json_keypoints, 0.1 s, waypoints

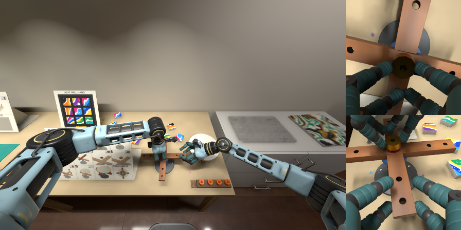R 449 -57 112, 12 81 -57, 99 -14 0, 22, tips 19 -19 131, 19 19 131, -19 20 131, -19 -20 131. L 441 69 122, 0 0 -100, -98 -22 0, 24, tips 18 20 131, 19 -20 131, -19 -6 127, -19 8 127. Base. Head 0 43. Camera 135 0 698, 73 0 -68, 0 -100 0
{"right": {"points": [434.3, -154.2, 181.1, 427.8, -53.8, 112.4, 469.6, -59.9, 112.5], "thumb": [18.6, -19.3, 130.9], "index": [18.6, 19.1, 131.1], "middle": [-18.6, 20.3, 131.3], "ring": [-18.6, -20.2, 131.3]}, "left": {"points": [440.7, 68.1, 241.9, 419.7, 63.8, 121.9, 462.3, 73.4, 122.0], "thumb": [18.4, 19.7, 131.0], "index": [18.6, -20.2, 130.5], "middle": [-18.6, -6.4, 126.6], "ring": [-18.6, 8.3, 127.0]}, "base": [0.0, 0.0, 0.000], "head": [0.001, 0.750]}

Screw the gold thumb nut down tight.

{"right": {"points": [434.4, -153.9, 181.4, 427.4, -53.3, 112.7, 470.5, -59.7, 112.8], "thumb": [18.6, -19.4, 130.8], "index": [18.6, 19.0, 131.2], "middle": [-18.6, -8.7, 117.4], "ring": [-18.6, 8.8, 118.3]}, "left": {"points": [459.1, 64.7, 240.4, 448.0, 73.8, 120.4, 470.2, 56.4, 120.3], "thumb": [18.5, 10.8, 128.0], "index": [18.6, -7.1, 126.5], "middle": [-18.6, -7.5, 126.7], "ring": [-18.6, 9.3, 127.0]}, "base": [-0.5, -0.2, -0.001], "head": [-0.010, 0.752]}
